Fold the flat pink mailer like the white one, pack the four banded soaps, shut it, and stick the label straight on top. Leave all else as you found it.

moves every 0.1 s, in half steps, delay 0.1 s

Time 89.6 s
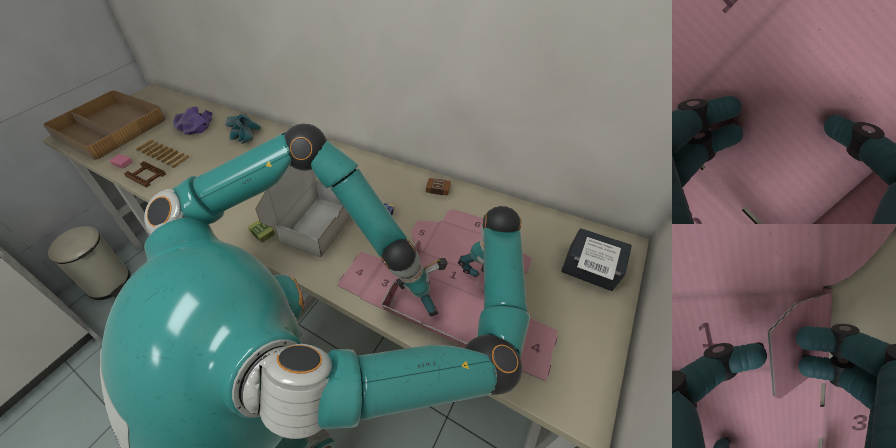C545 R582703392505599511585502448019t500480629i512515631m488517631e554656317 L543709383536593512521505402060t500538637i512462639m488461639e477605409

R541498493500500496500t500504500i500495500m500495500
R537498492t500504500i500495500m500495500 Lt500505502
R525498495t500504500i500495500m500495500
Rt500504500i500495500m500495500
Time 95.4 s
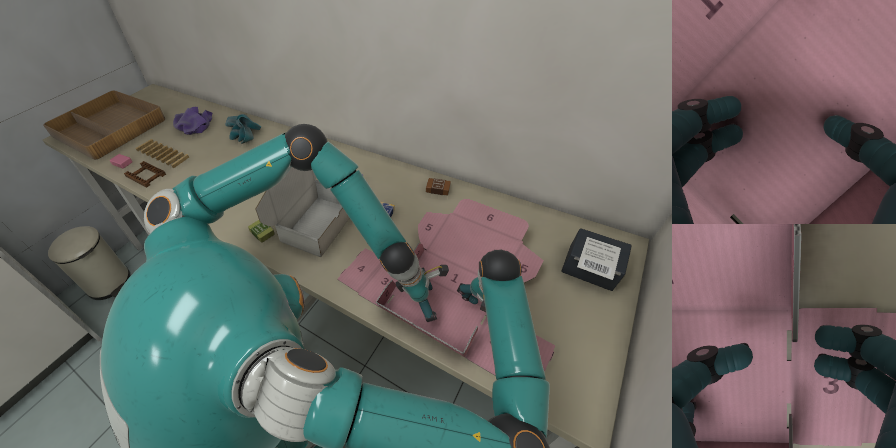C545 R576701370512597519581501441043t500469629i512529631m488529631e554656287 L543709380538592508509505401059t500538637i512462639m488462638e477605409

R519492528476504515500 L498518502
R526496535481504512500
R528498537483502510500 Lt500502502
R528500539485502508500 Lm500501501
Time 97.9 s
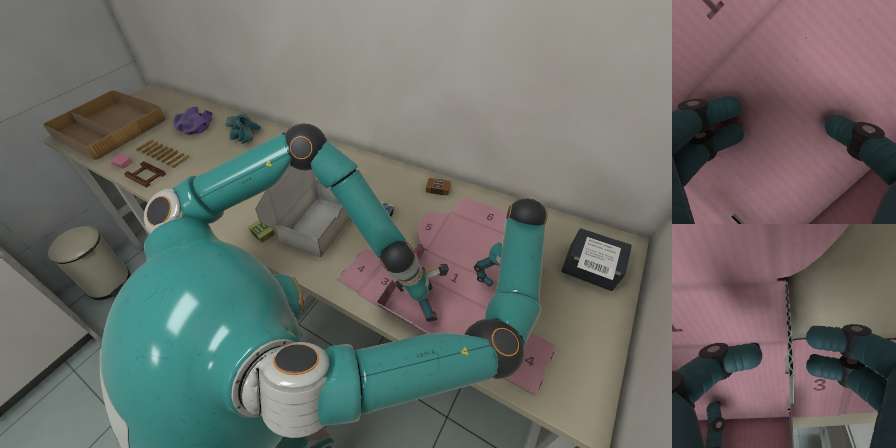C545 R586698380494599492579500438029t500476630i512522631m488522631e554650320 L543709380538592508509505401060t500539638i512462639m488462639e477605409

Rt500503500i500495500m500495500
Rt500504500i500495500m500495500 Lm500501500
Rt500504500i500495500m500495500
Rt500504500i500495500m500495500
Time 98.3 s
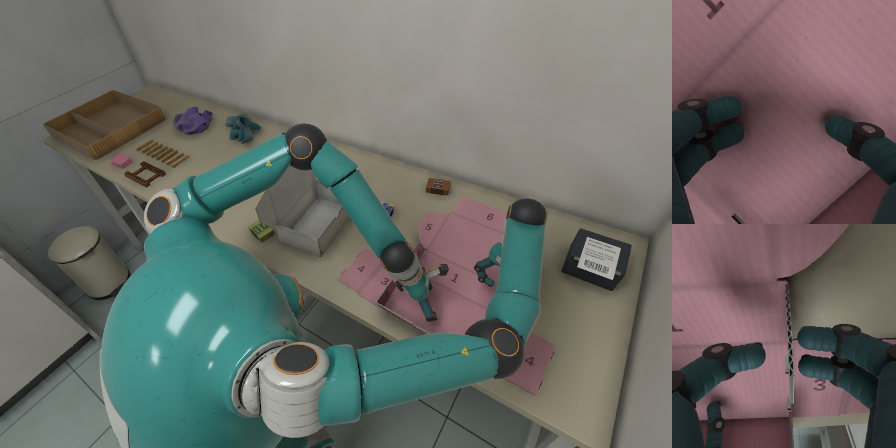C545 R586698380494599492579500438020t500479630i512516631m488517631e554650320 L543709380538592508509505401060t500539638i512462639m488462639e477605409

Rt500504500i500495500m500495500
Rt500504500i500495500m500495500
Rt500504500i500495500m500495500
Rt500505500i500495500m500495500
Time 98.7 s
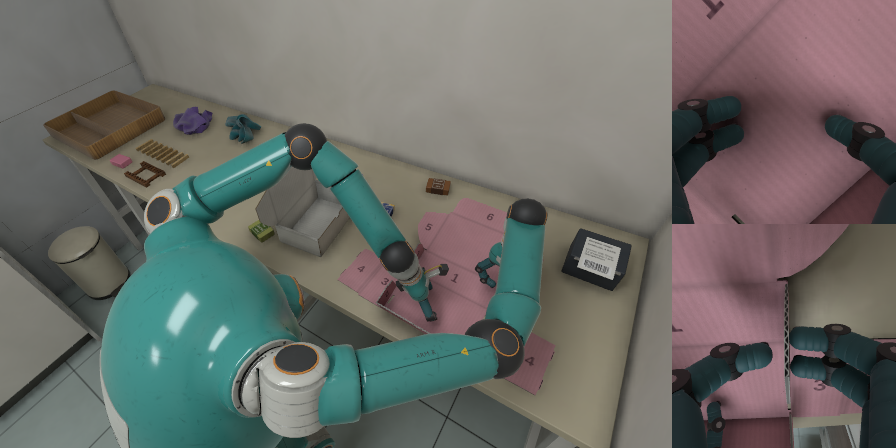C545 R586698380494599492579500438010t500484630i512511631m488511631e554650320 L543709380538592508509505401060t500539638i512462639m488462639e477605409

Rt500505500i500495500m500495500
Rt500505500i500496500m500496500
Rt500500499i500499499m500500499
Rt500504497i500496497m500497498
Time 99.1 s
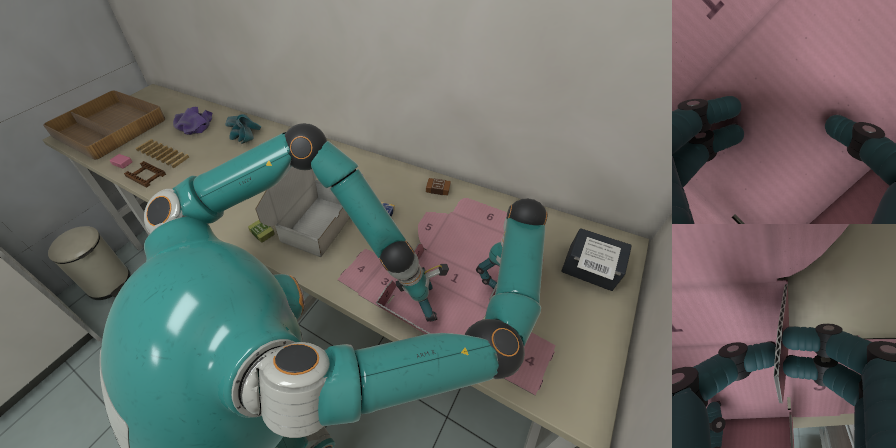C545 R586698380494599492579500438001t500489630i512507632m488506631e554650320 L543709380538592508509504401060t500539638i512462639m488462639e477605409

Rt500509493i500492494m500493495
Rt500512491i500490493m500491494
Lm500500501
Rt500511493i500489494m500490495
hold
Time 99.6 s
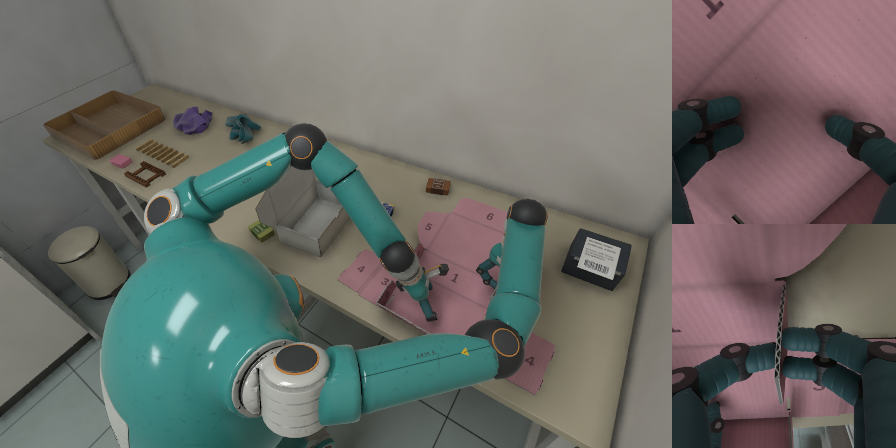C545 R586698380494599492578499438000t500490629i512506630m488505630e554650320 L543709380538592508509504401060t500539638i512462639m488462639e477605409

R494496495504500498500
R484490480509502495500e512496445
R475490469513502491500e515494419
R472494465517500490500
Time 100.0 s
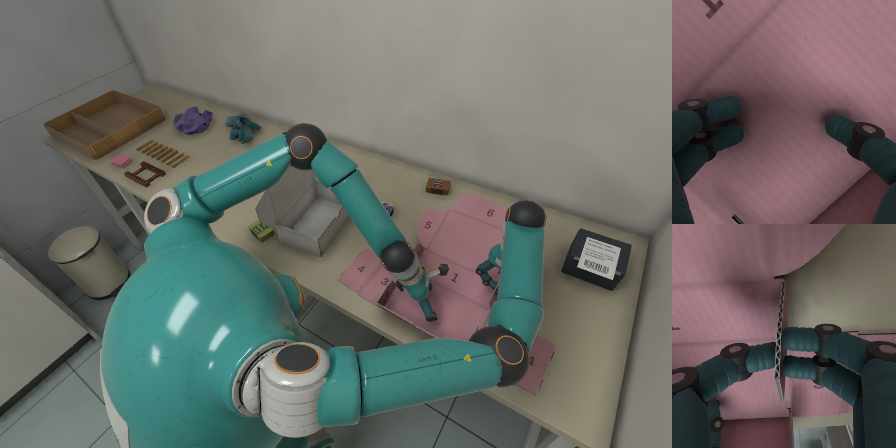C545 R585697378497600494578499437000t500490629i512506630m488505631e556649315 L543709380538592508509504401060t500539638i512462639m488462639e477605409

R474500467521500488500
R479504473526500483500
R480506478530498481500
R482508480532498482500e484518410
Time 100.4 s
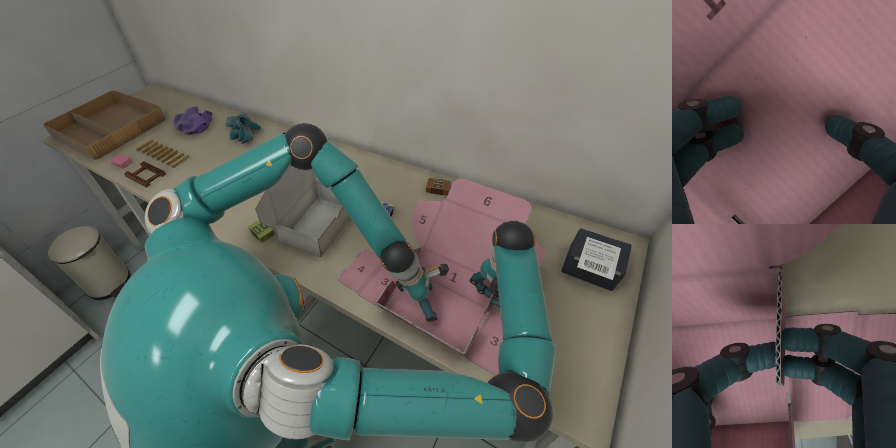C545 R580696372509599510577499436000t500490629i512506630m488505631e556650295 L543709380538592508509504401060t500539638i512462639m488462639e477605410

R482510480531500479500
R482512480531500479500
R482514482531498479500
R484516482531498479500i500490495m500490492 Lm500499501
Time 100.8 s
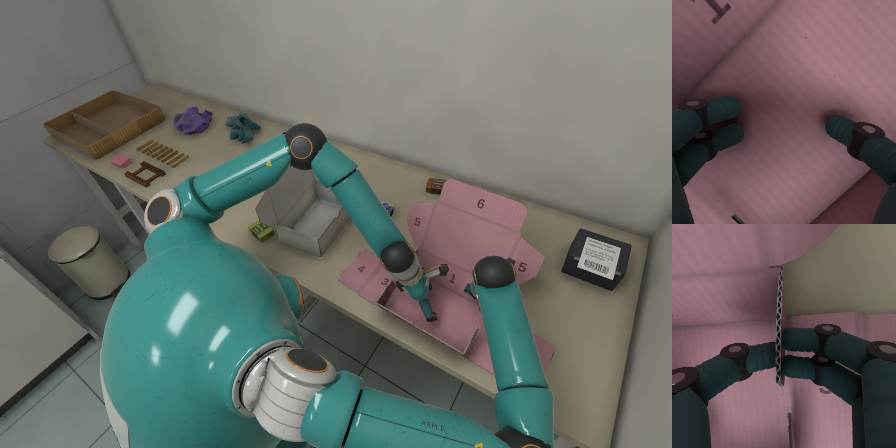C545 R577697369526591532577500436000t500490629i512506630m488505631e552652277 L543709380538592508509504401060t500539638i512462639m488462639e477605409

R484518484530498481500
R484520484531498479500
R485516488524498485500
R491510493513498493500
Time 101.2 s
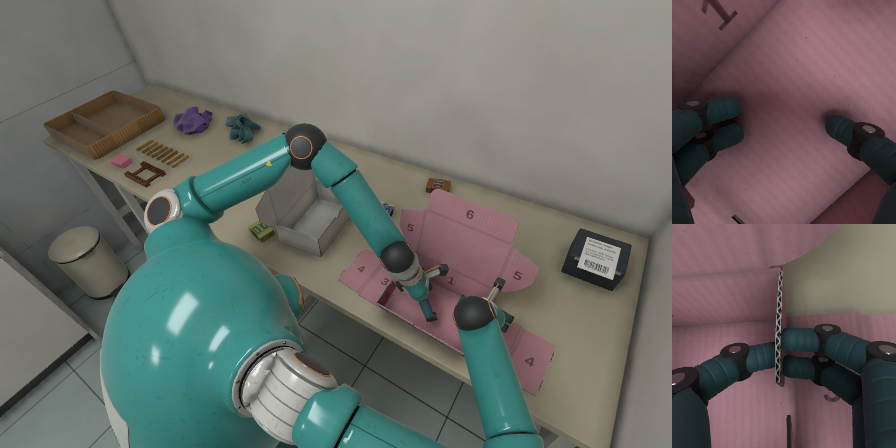C545 R575700366541576551577501437000t500490629i512506630m488505631e546653262 L543709379538592508509504401060t500539638i512462639m488462639e477605409

R494506499
hold
hold
hold
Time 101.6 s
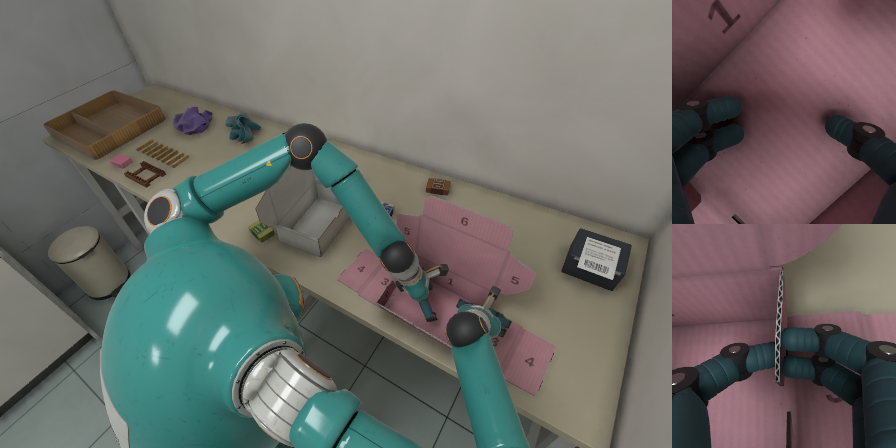C545 R575701365543571555578501437000t500490630i512506630m488505631e544654259 L543709379538592508509504401060t500539638i512462639m488462639e477605409

R498514500491498509500t500510494i500492497m500492494
R500522500482500514500t500508494i500494497m500493494
R500530500480500516500t500507495i500495498m500494495 Lm500498501
R502534502480498516500t500506497i500495499m500494496
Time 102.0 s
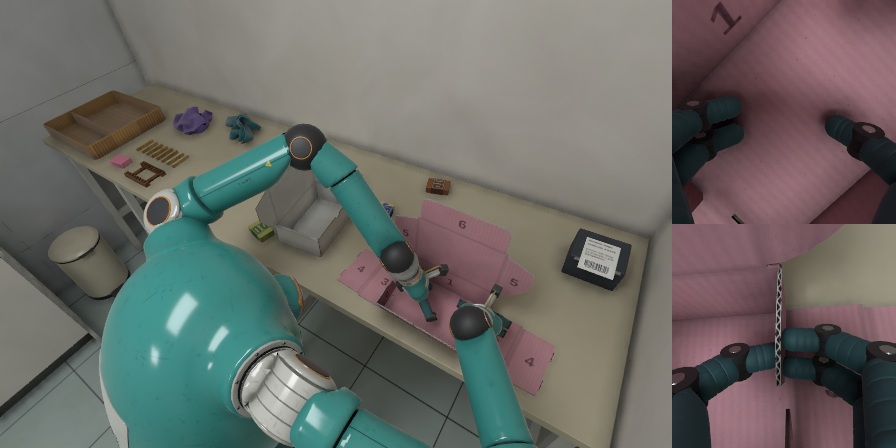C545 R575702365539577550577502436000t500490628i512506630m488505630e545654261 L543709379538592508509505401060t500539638i512462639m488462639e477605409

R504538502480500514500t500505499i500495499
R502542502485500512500t500504500m500494498
R502542502489500509500
R502538500m500495498
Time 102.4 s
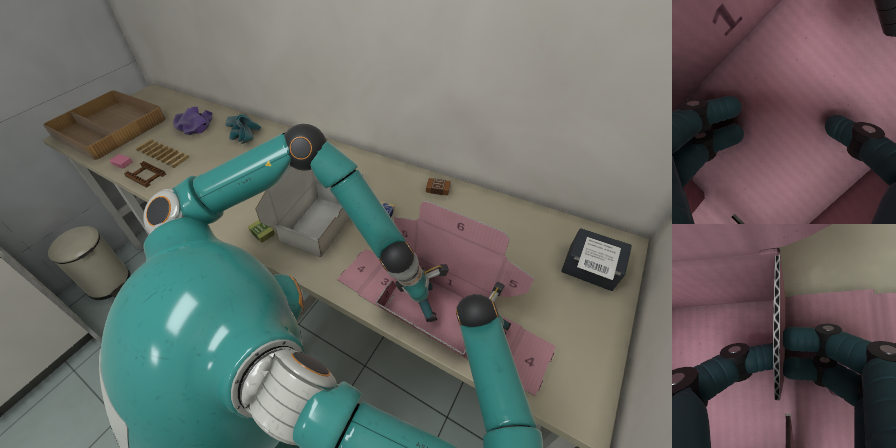C545 R575707365532585541577502436000t500490628i512506630m488505629e548655267 L543709379538592508509505401060t500539638i512462639m488462639e477605409

R500528500
Rt500504499 Lt500503501
Lm500498500
hold
L498514504
L498488504
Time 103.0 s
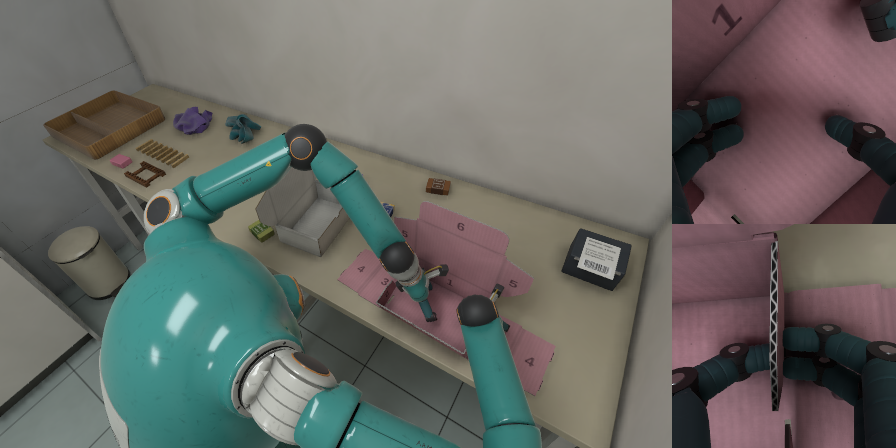C545 R575709365532586540577501436000t500490628i512506630m488505629e548657268 L543709379538592508509505401060t500539637i512462639m488462638e478605409

L496456502m500498501
L497420494t500500501m500500501
L488408485t500498500m500501500e470438499
L471420469500498502500t500497499
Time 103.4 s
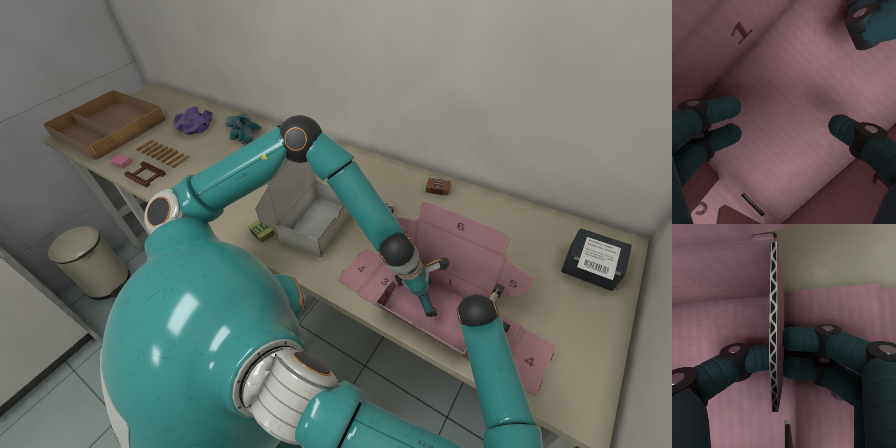C545 R575709365531586540577501436000t500490628i512506630m488505629e548657268 L542700379537592509509506401064t500542639i512462639m488460639e475599411

L457440453t500498499
L442472441m500501500
L438504439
L460544459e507500455
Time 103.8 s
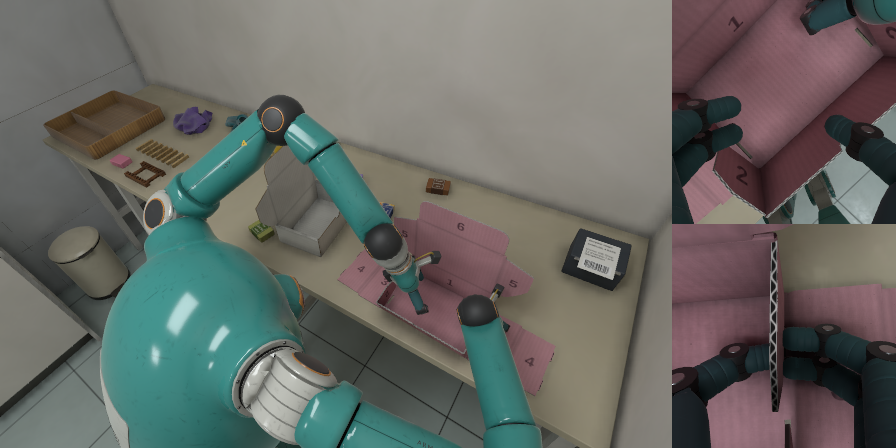C545 R575709365532586540577501436000t500490628i512506630m488505629e548657268 L532687370537593509510506401061t500539638i512462639m488461639e469587406

L487568487e518520466
L509552513
L519520526
L523500531
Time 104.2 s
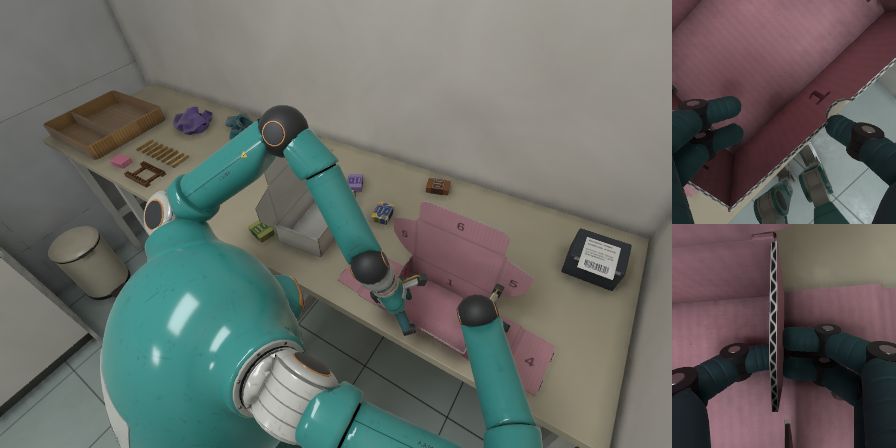C545 R575709365531586540577501436000t500490628i512506630m488505629e548657268 L527697366536593509510506401061t500540638i512462639m488462639e471589399

Rt500503499i500495497 L519494526
R500516500504498496500 L512496517
R500514500511498493500m500496499 L505500507
R500512500515500490500
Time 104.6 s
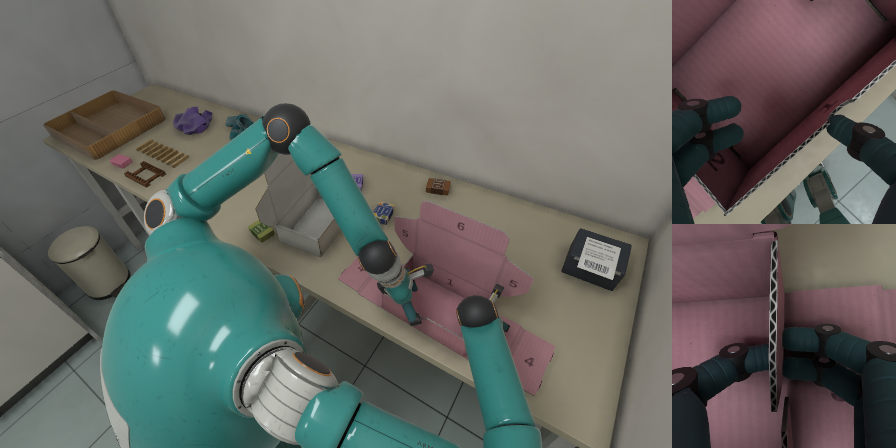C545 R575709365533585541577501437000t500489628i512506630m488505629e547657267 L531696371536593509510506401061t500540638i512462639m488462639e471590404

R500510500517500490500 Lt500498500
R500510502517500490500 Lt500498499
R500510502515500490500
R500510502509500493500
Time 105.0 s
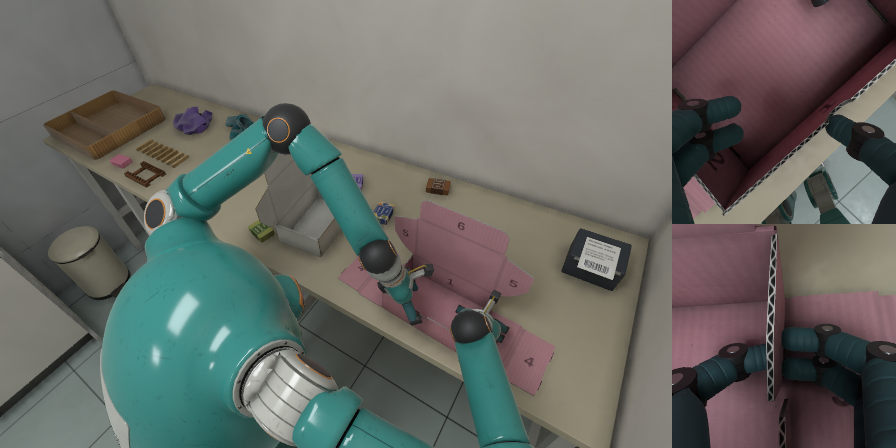C545 R575709366539577551578502437000t500489629i512506630m488505629e545658262 L531696371536593509510506401060t500539638i512462639m488462639e471590404

R500512500504500496500
hold
hold
L498474498t500500501i500509492m500508492
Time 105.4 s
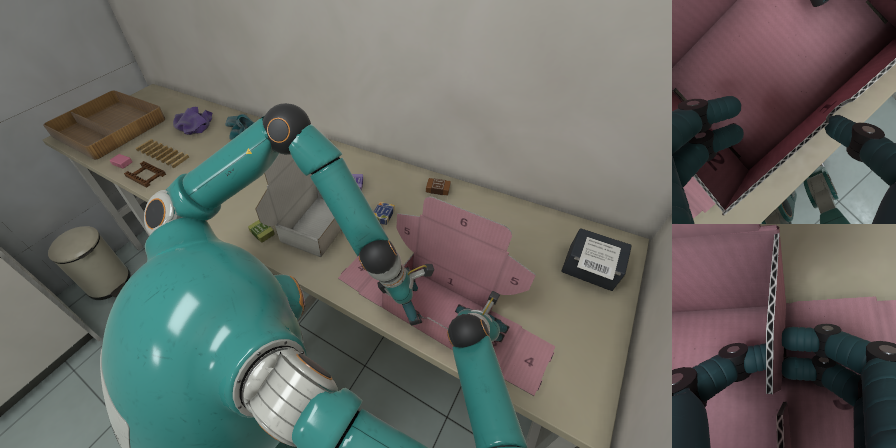C545 R575709366541575553578502437000t500489629i512506631m488505629e544659261 L531696371536593509510506401060t500539637i512462639m488462639e471590404

L492448497498498500500t500498501i500502500m500502500
L485446508494488499500t500492498i500505500m500504500
L479456526492476501500t500484493i500507499m500507499
L475470539490468501500t500498495i500506494m500506494
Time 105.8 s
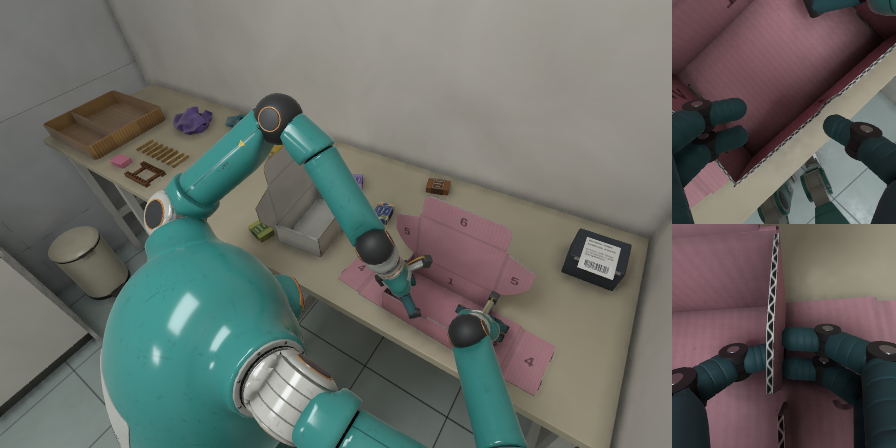C545 R575709366541575553578502437000t500489629i512506631m488505629e544659261 L529688371536593509514504401053t500536637i512466637m488466637e467585407

L475482545488466501500t500497496i500497500m500497500
L475490547488466501500t500500499i500500499m500500499
L475492547488468501500t500504499i500500497m500498497e475492547
L473494547488468501500t500502498i500501496m500501496e474496549
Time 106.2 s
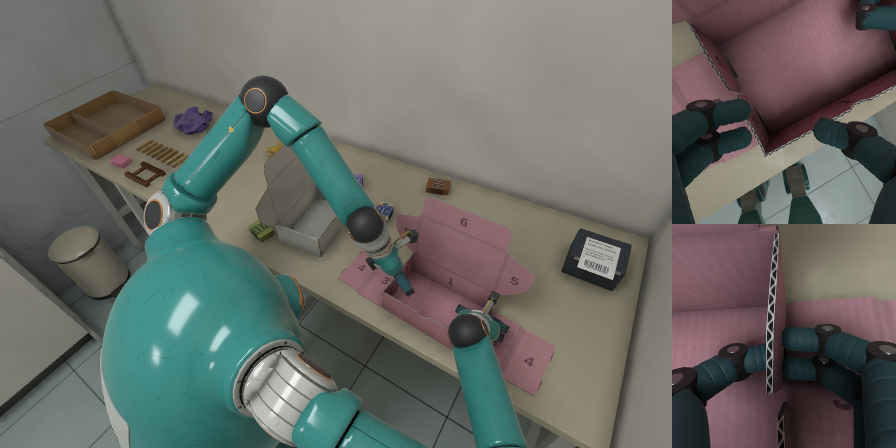C545 R575709366541575553578502437000t500489629i512506631m488505629e544659261 L524683381533594510538496408043t500529631i512469635m488469635e461580414

Rt500504499i500494496m500497499 L470500551488466501500t500498498i500500497m500501497e473494545
L466504553490466501500t500498499i500503499m500504499e474504553
L466508553488468501500t500497499i500502499m500502499e471508559
L461516558486470502500t500493497i500506498m500505498
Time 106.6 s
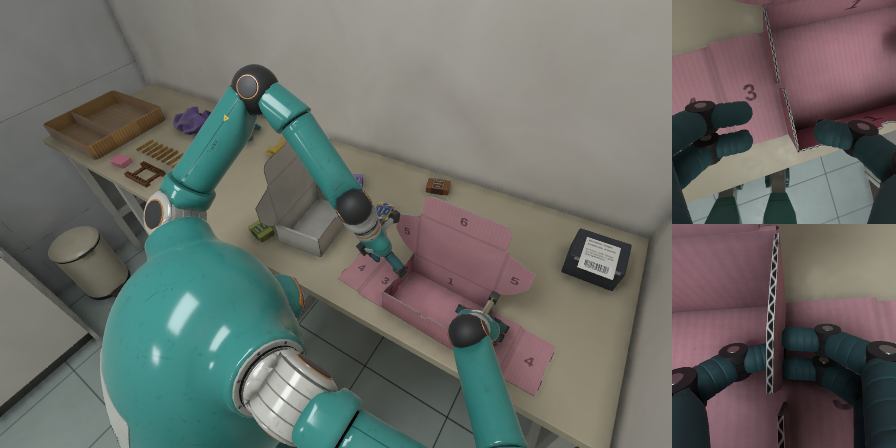C545 R575709366541575553578502437000t500489629i512506631m488505629e544658261 L517682392531595510560488421041t500529630i512471630m488471631e455579425

L457522562483472506500t500498500i500501500m500502500
L448534565479480510500t500498500i500502500m500503500
L444546564474490513500t500503501i500499501m500499501
L447558558474498515500t500502501m500499501
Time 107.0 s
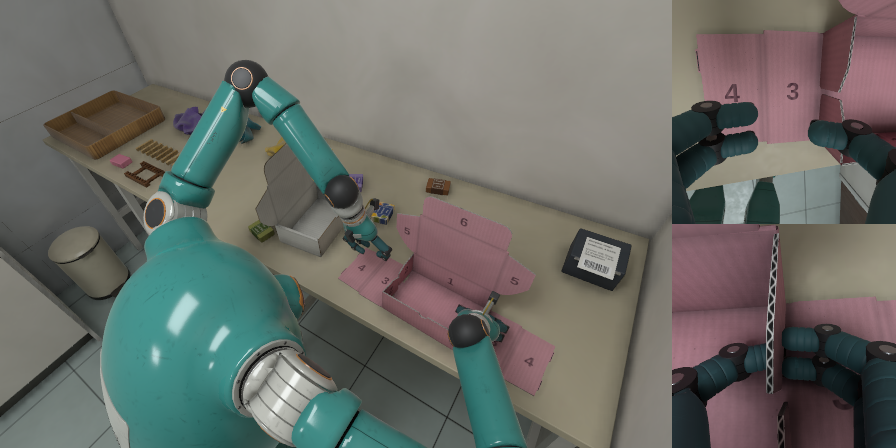C545 R575709366541575553578502437000t500489629i512506631m488505630e544658261 L509686403527596505574483435034t500525628i512475630m488474630e447583440

L456566547478502514500
L472570531487504509500e492548539
L486570515
L495554506
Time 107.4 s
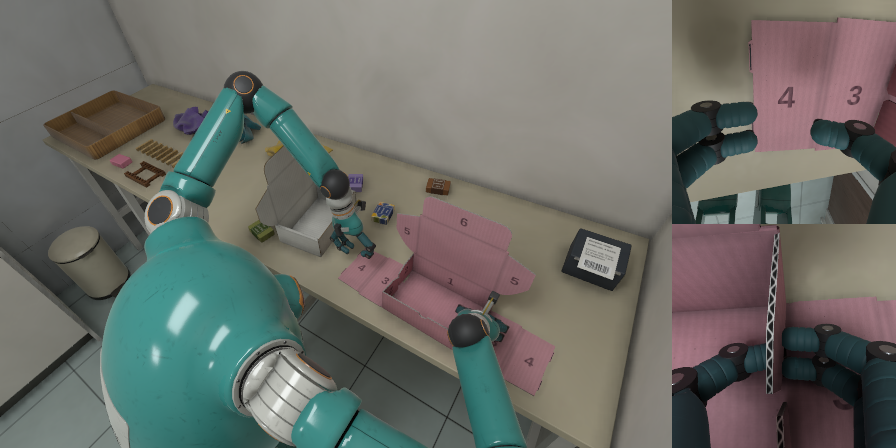C545 R575709366541575553578502437000t500489629i512506631m488505629e544658261 L498700415516598487577479439036t500527630i512474630m488474631e441595455

L498540502
L500532502
L500528502
L500516500
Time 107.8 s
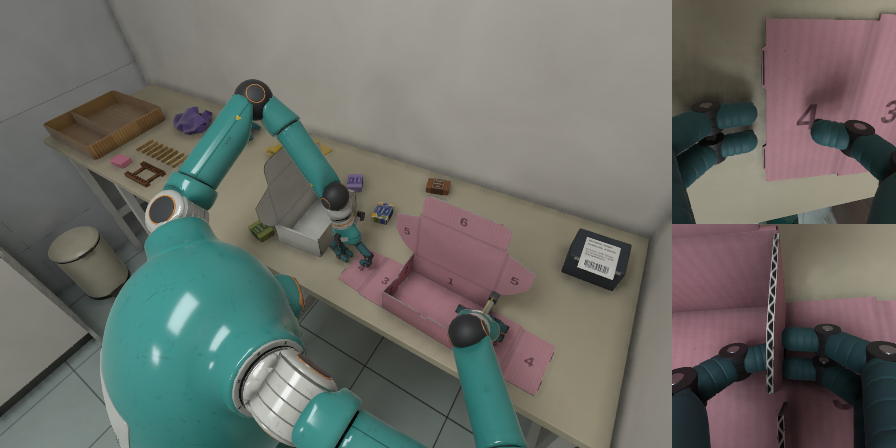C545 R575709366541575553578502437000t500489629i512506630m488505629e544658261 L497710416516598487576479439036t500527630i512474630m488474631e445600455

hold
hold
L509504495i500499501
L517504492
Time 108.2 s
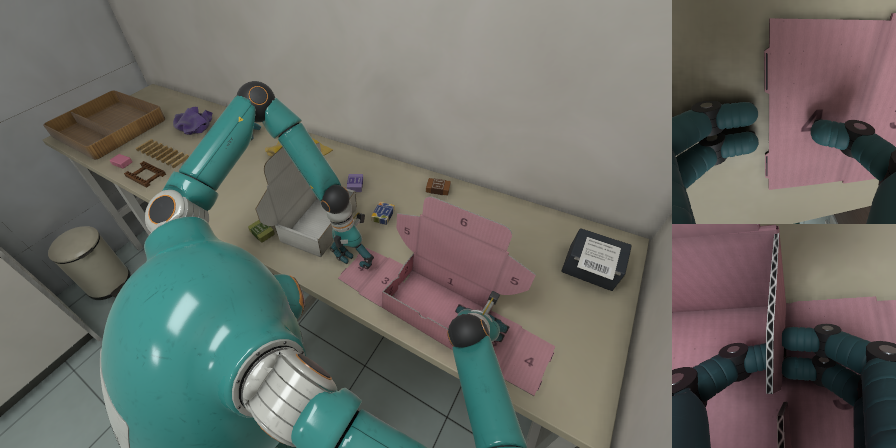C545 R575709366541575553578502437000t500489629i512506631m488505630e544658261 L497712416516598488576480439036t500527630i512475630m488475630e446601455

L519504490i500499502m500499502
L517502488
L513496491i500499502
Ri500493495m500498500 L511488493
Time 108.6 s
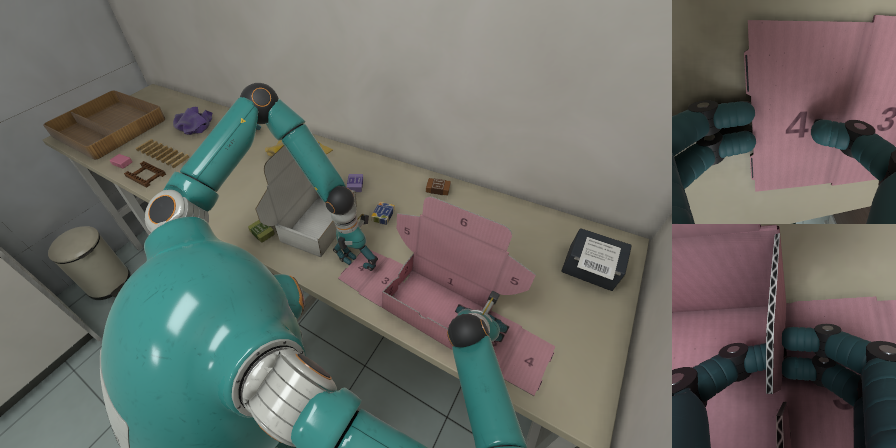C545 R575709366541575552578502437000t500489629i512506631m488505630e544658261 L500711414515598488577480439038t500527630i512472631m488472631e448602454

L511476493
L513464491i500504499m500504500
L517460488504500504500m500505499
L522460484507500509500i500506498m500506498
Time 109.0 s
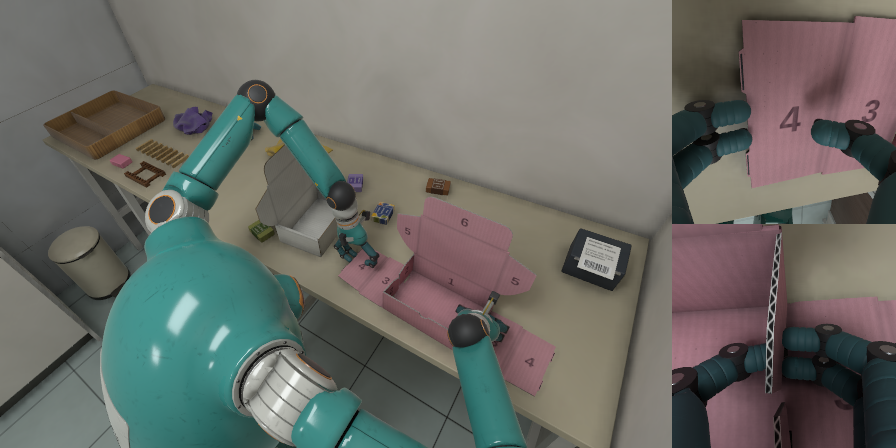C545 R575709366541575552578502437000t500489629i512506630m488505630e544658261 L501706414515598488577481439041t500528630i512470633m488470633e446600454

L526464481509500511500i500507498m500507498
R498514500 L529468479509500513500i500508497m500508497
L533470478511500513500i500508497m500508497
L533476476509500511500m500508497e539490456
